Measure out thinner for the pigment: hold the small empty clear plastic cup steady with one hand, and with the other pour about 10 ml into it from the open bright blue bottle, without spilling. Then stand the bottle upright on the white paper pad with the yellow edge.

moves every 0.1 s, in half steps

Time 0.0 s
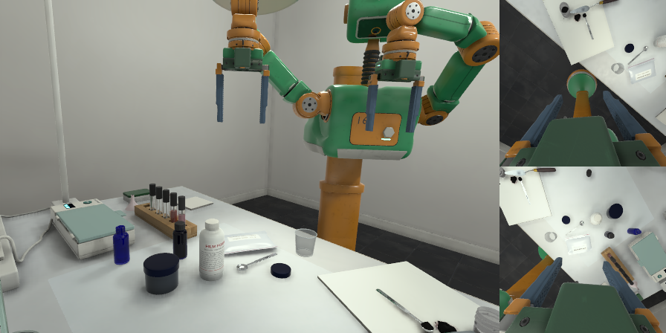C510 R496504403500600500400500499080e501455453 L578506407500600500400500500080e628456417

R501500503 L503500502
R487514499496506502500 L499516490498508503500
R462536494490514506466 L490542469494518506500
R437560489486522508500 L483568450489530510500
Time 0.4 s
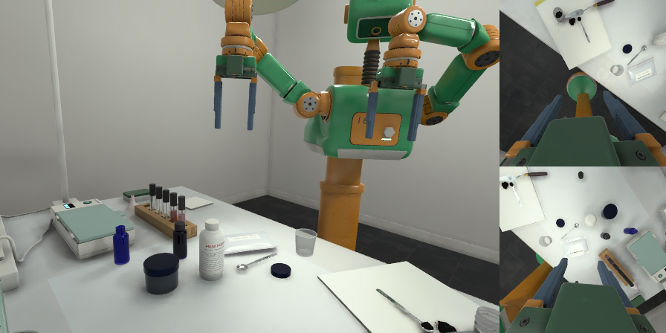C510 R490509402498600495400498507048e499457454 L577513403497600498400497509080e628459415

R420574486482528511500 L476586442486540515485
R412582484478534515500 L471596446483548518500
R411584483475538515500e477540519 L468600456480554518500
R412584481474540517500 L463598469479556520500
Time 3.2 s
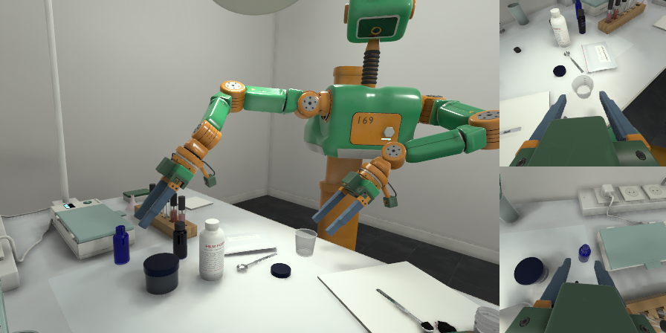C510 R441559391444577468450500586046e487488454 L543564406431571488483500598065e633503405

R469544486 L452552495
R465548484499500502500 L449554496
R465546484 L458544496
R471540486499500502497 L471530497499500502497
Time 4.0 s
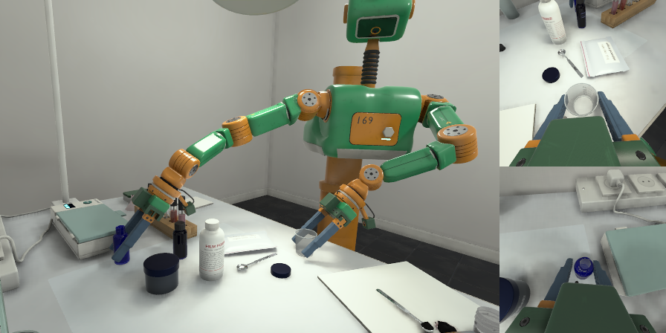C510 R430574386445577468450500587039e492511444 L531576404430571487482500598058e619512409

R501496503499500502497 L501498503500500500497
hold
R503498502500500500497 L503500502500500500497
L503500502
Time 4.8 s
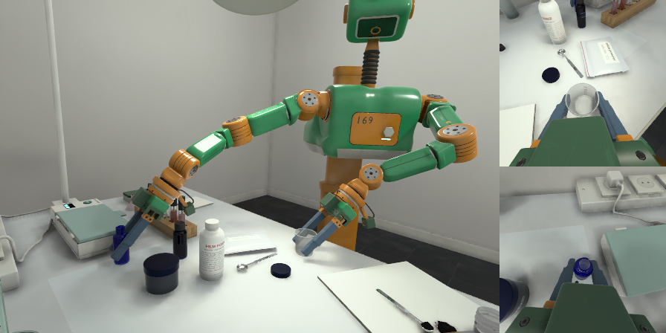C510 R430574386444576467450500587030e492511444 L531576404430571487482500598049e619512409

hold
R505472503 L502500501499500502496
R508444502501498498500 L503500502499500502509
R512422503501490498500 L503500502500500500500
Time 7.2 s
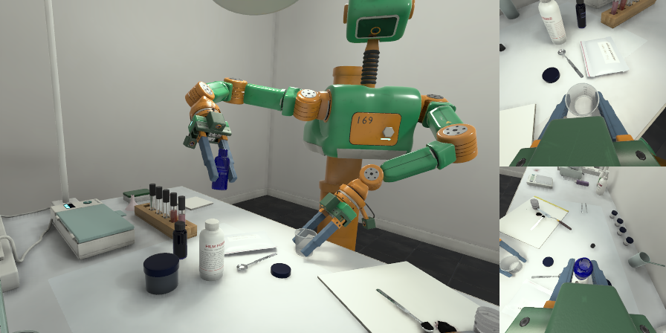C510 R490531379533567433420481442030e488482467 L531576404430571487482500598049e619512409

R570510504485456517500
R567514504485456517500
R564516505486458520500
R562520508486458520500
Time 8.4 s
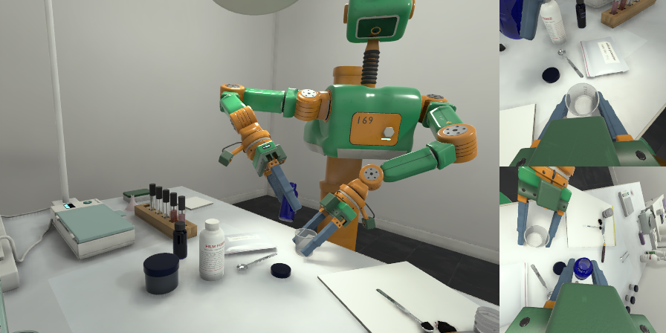C510 R525548384546575452513441420030e487488460 L531576404430571487482500598049e619512409

R534538517490468533500
R530542520486474531500
R526546520482480527500
R521546519479488520500
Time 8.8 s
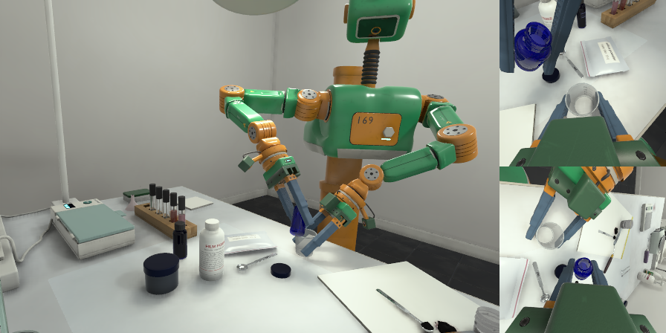C510 R530558387537579451540439431030e487490458 L531576404430571487482500598049e619512409

R519538518480496511500
R515520514486498504500
hold
hold
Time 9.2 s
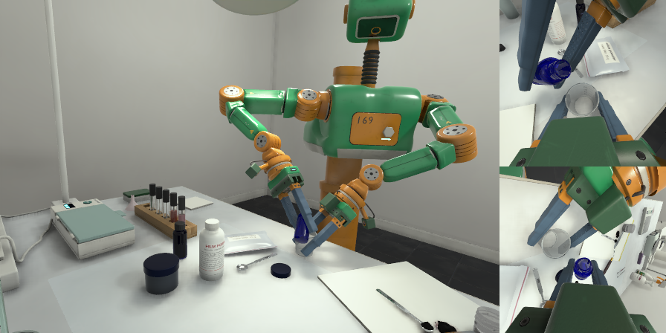C510 R532562389535576446542435437030e487490458 L531576404430571487482500598049e619512409

hold
hold
hold
R503502502
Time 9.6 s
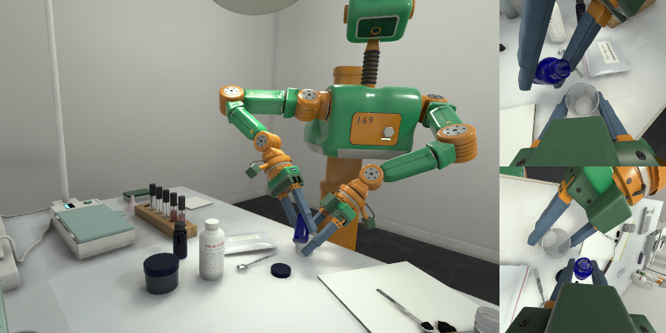C510 R532562389535576446542435436030e487490458 L531576404430571487482500598049e619512409

hold
R501500503
hold
hold
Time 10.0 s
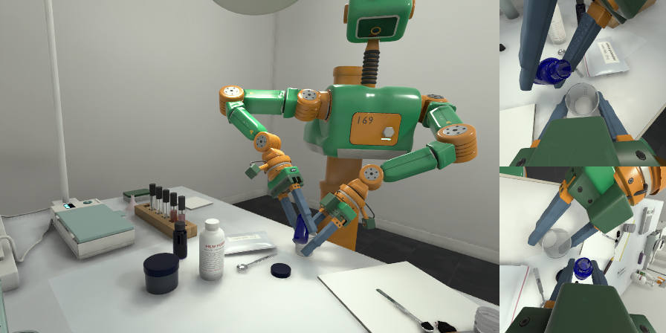C510 R532563389535576446542435437030e487491458 L531576404430571487482500598049e619512409

R500504500493502505500
R501508498486502508500
R504508498483500506500
R502508497483500506500
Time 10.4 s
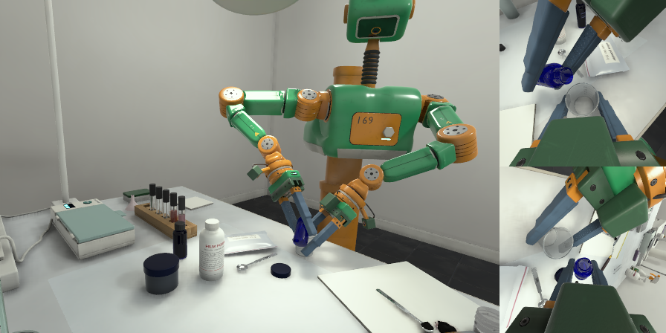C510 R531564388531572438545431443030e487492458 L531576404430571487482500598049e619512409

R500508496482500508500
R500508496480500507500
R500506496479500508500
R502504497476498509500
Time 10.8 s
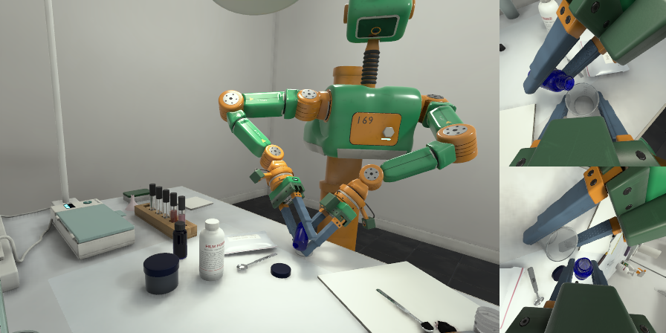C510 R531566387527563427549426454030e487494456 L531576404430571487482500598049e619512409

R503498499477498507500
R502494501480500507500
R500494500483500506500
R503494499485500505500
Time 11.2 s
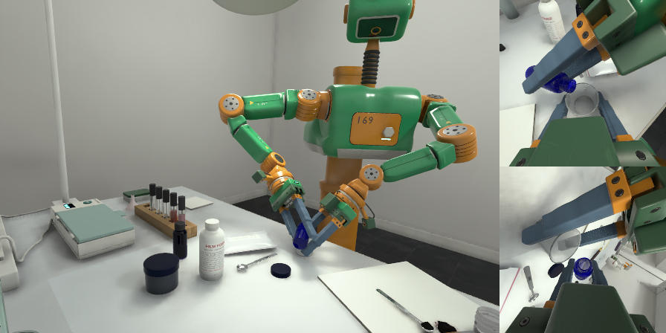C510 R531565386524553419553423465030e487497455 L531576404430571487482500598049e619512409

R503494499488500505500
R502494501488500505500
R500494500486500504500
R502496501486500504500
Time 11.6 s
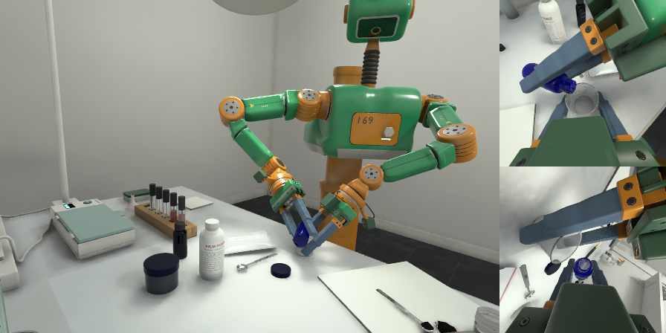C510 R531564386523546414556422473030e487499454 L531576404430571487482500598049e619512409

R502496501488500505500
R502496501491500504500
R502496501
R502498501497500501500
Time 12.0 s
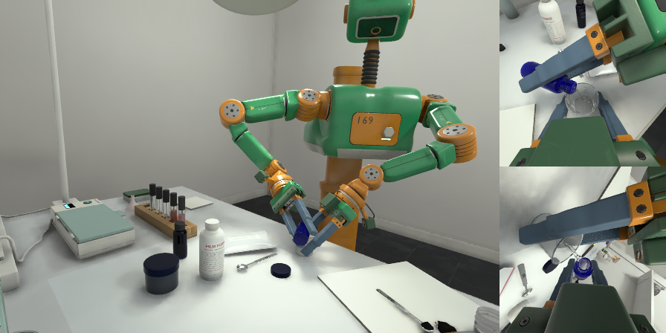C510 R531564386522542412557421477030e488500453 L531576404430571487482500598049e619512409

hold
hold
hold
hold
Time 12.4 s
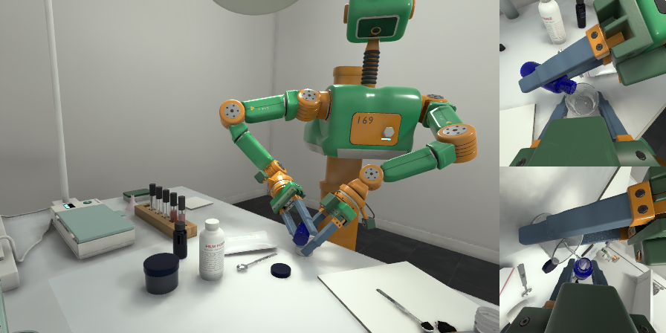C510 R531564386522542412557421477030e488501453 L531576404430571487482500598049e619512409

hold
hold
hold
hold
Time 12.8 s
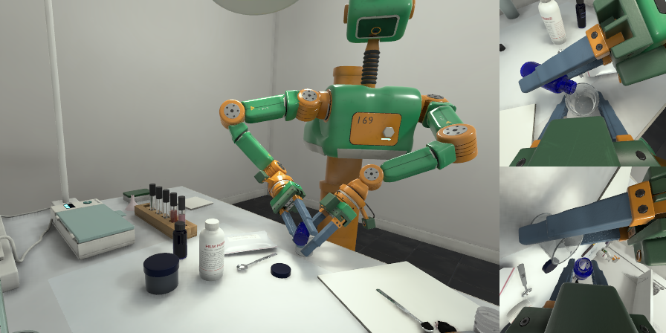C510 R531564386522542412557421477030e488501453 L531576404430571487482500598049e619512409

hold
hold
hold
hold
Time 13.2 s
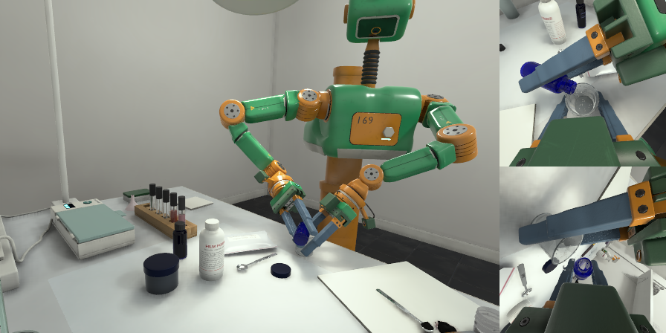C510 R531564386522542412557421477030e488501453 L531576404430571487482500598049e619512409

hold
hold
hold
hold
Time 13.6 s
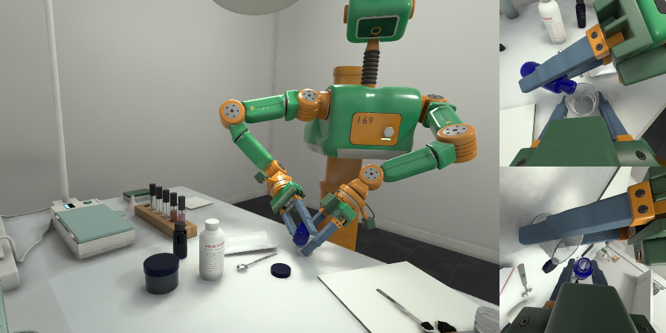C510 R531564386522542412557421477030e488501453 L531576404430571487482500598049e619512409

hold
hold
hold
hold
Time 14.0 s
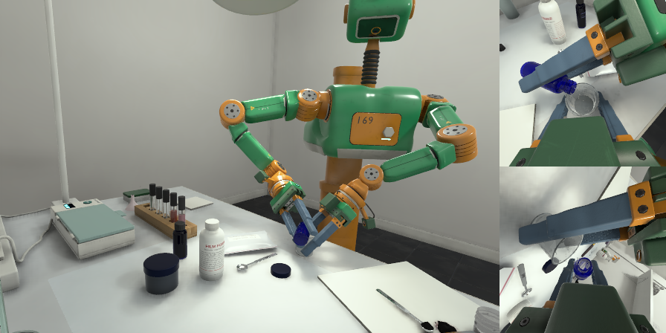C510 R531564386522542412557421477030e488501453 L531576404430571487482500598049e619512409

hold
hold
hold
hold
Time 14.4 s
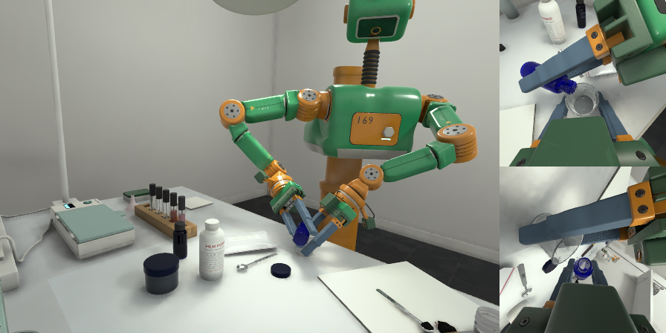C510 R531564386522542412557421477030e488501453 L531576404430571487482500598049e619512409

hold
hold
hold
hold
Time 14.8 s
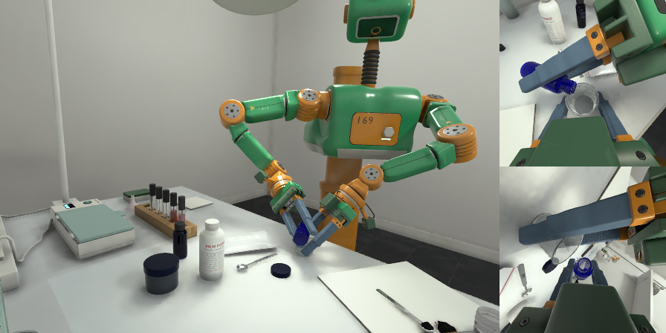C510 R531564386522542412557421477030e488501453 L531576404430571487482500598049e619512409

hold
hold
hold
hold
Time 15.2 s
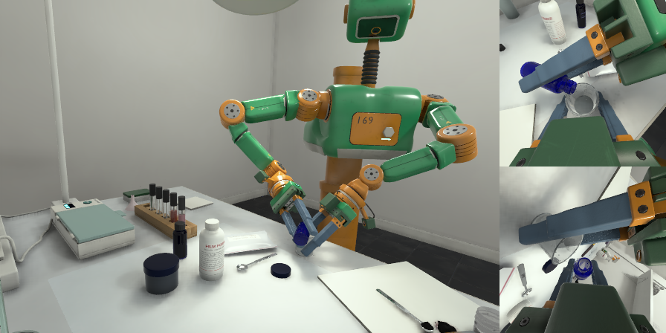C510 R531564386522542412557421477030e488501453 L531576404430571487482500598049e619512409

hold
hold
hold
hold
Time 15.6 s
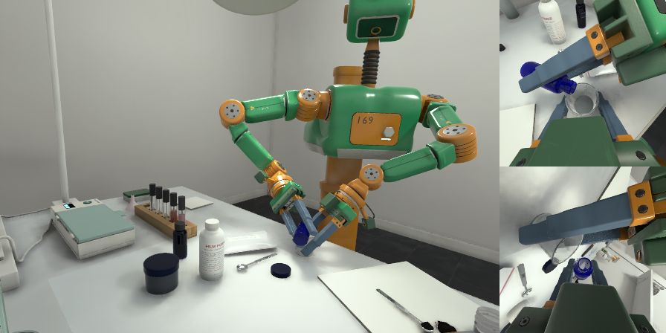C510 R531564386522542412557421477030e488501453 L531576404430571487482500598049e619512409

hold
hold
R501504503516500496500
R500510504534500490500
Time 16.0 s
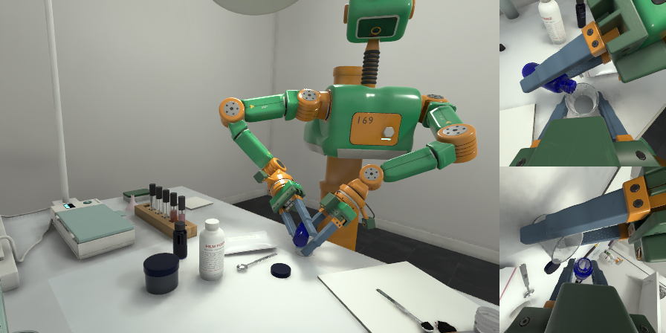C510 R531565386523548416555422470030e488499453 L531576404430571487482500598049e619512409

R501510505540500486500
R503510506540500486500
R505506507536500486500
R504502505529500489500
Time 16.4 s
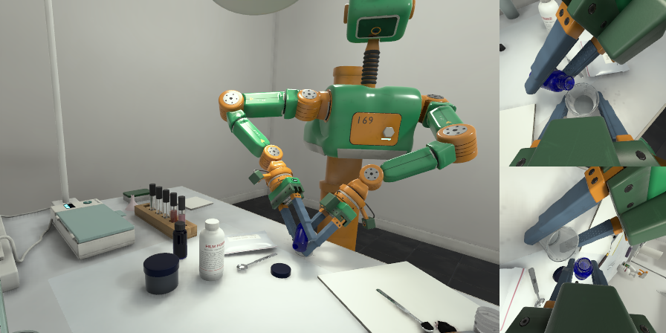C510 R531567387529567432547428449030e487494456 L531576404430571487482500598049e619512409

R502500504526500492500
R502500504523502493500
R503494499520502493500
R504490493523502493500
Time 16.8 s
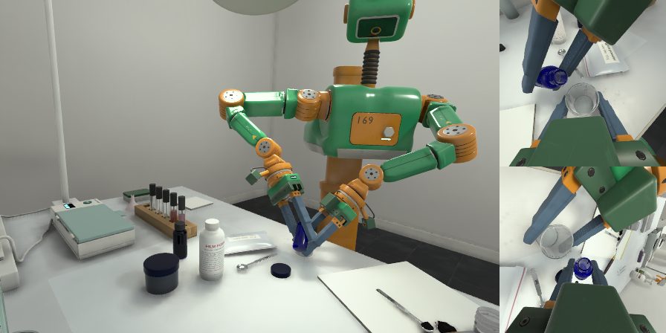C510 R531566387533576444543435437030e487493456 L531576404430571487482500598049e619512409

R518486485529502489500
R539484481539500485500
R564482482545500482500
R579484484546502481500
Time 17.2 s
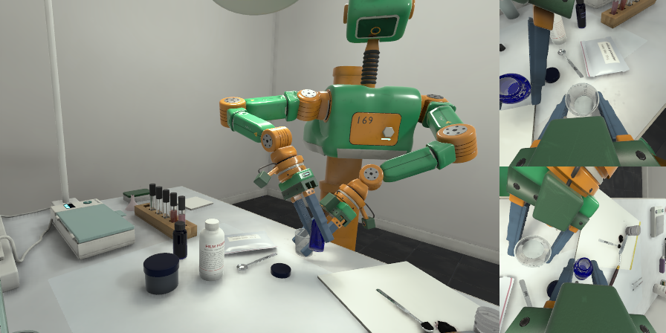C510 R541562382542585468536452420030e489498445 L531576404430571487482500598049e619512409

R590488485545502482500
R593492487547502483500e554528404 L502498504
R590498492547502483500e561518411
R585504494547504483500
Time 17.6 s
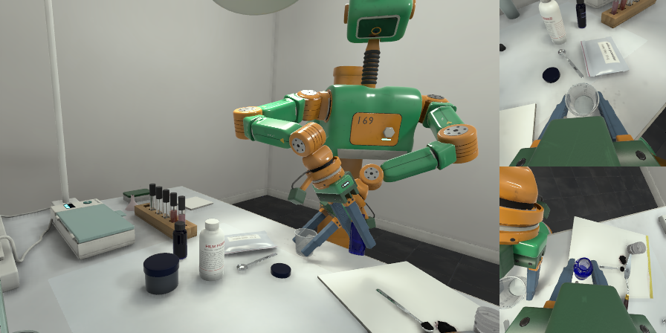C510 R561561379554584498530479407030e500505425 L531576404430571487482500598049e619512409

R578512497545504482500
R571520497541504485500
R558536497524504491500
R543552497
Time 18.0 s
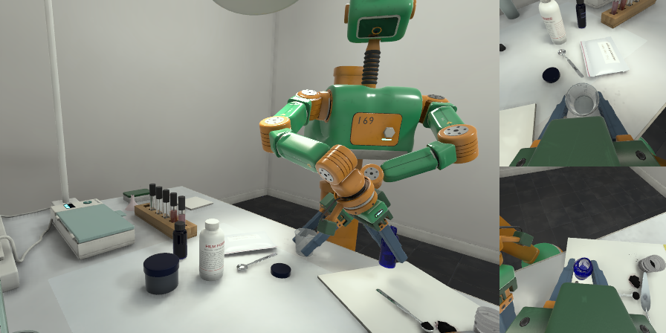C510 R575567378562576518527500404030e516510413 L531576404430571487482500598049e619512409

R523548500
R506536501
R499520502
hold
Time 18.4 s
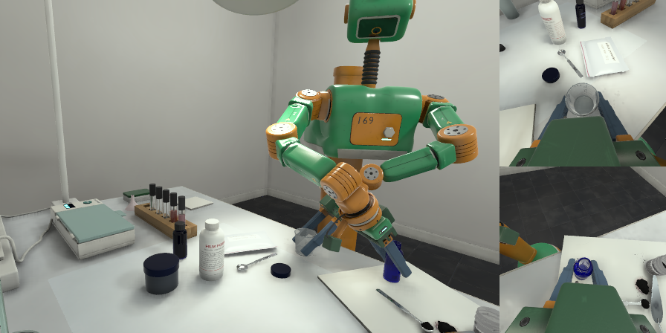C510 R577573378562577517526500404030e520514413 L531576404430571487482500598049e619512409

hold
R500502500
hold
hold
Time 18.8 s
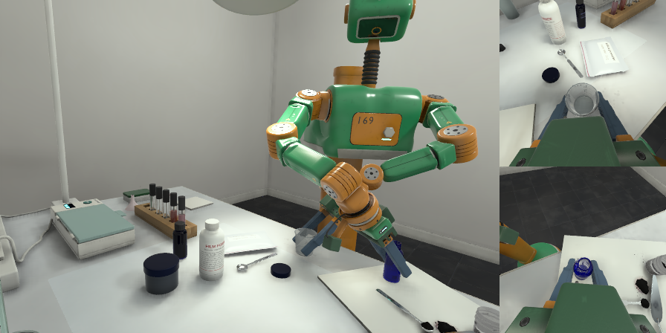C510 R577573378562577517526500404030e520514413 L531576404430571487482500598049e619512409

R499502502502500501530 L502500501500500500525
hold
hold
hold
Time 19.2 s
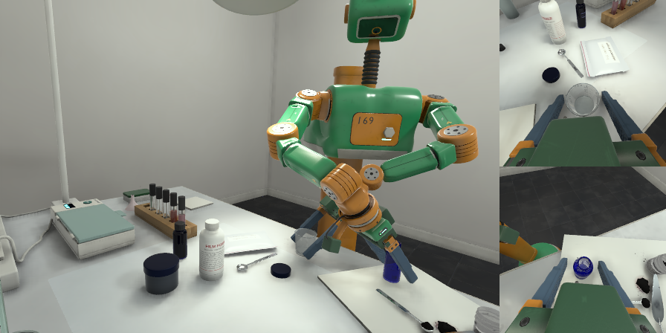C510 R577573378562577517526501404060e520514413 L531576404430571488482500598074e619512409

R501496503 L504496505
R491484499 L518482506
R480468495 L534464508
R472450493 L548446509
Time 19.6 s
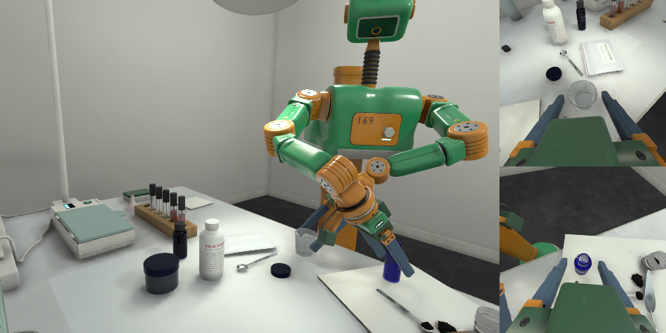C510 R573569377562577517526500403060e519512413 L536570405430571487482500598074e623510407

R467438493 L554434511
R466432494 L547434511
R473428496500500500500 L534444508
R479436497 L519468507
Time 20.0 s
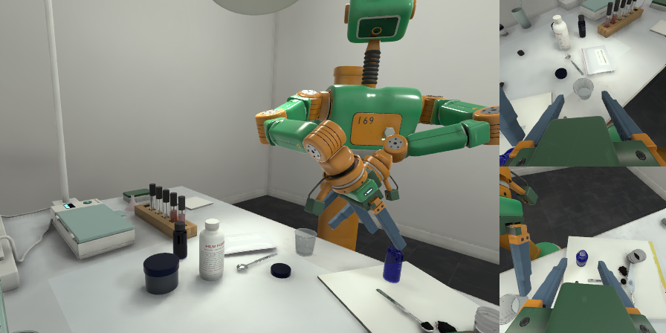C510 R567554375562577516526500403060e514506413 L545558406430571487482500598074e634501404

R487450499e493468496
R495470501e498480496
hold
hold
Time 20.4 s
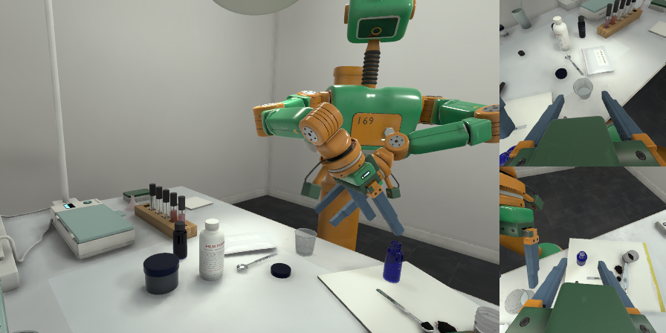C510 R565548374562577517526500403060e512502413 L545557406430571488482500598074e634499404

hold
hold
hold
hold
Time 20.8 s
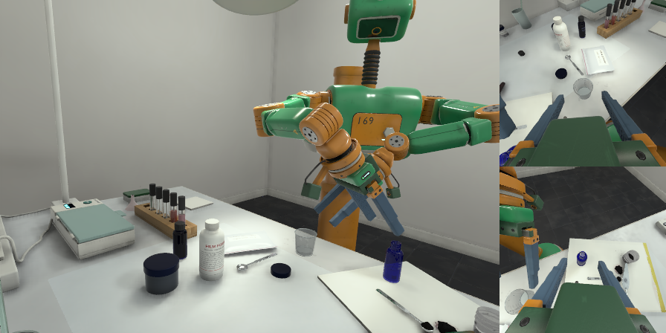C510 R565548374562577517526500404060e512502413 L545557406430571488482500598074e634499404

hold
hold
hold
hold
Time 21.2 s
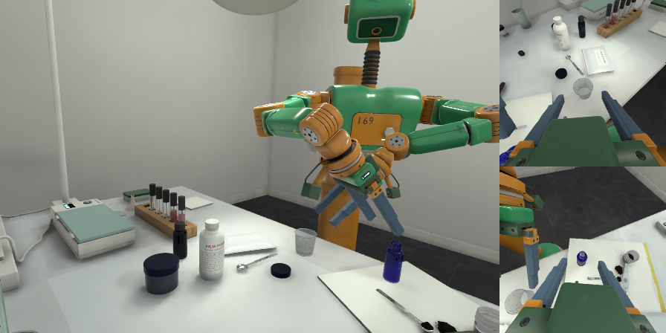C510 R565548374562577517526500404060e512502413 L545557406430571488482500598074e634499404

hold
hold
hold
hold
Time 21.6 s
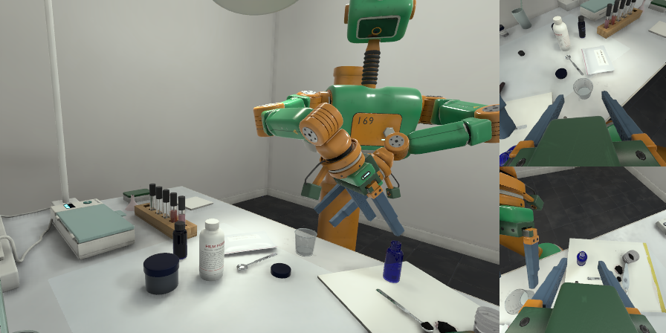C510 R565548374562577517526500404060e512502413 L545557406430571488482500598074e634499404

done
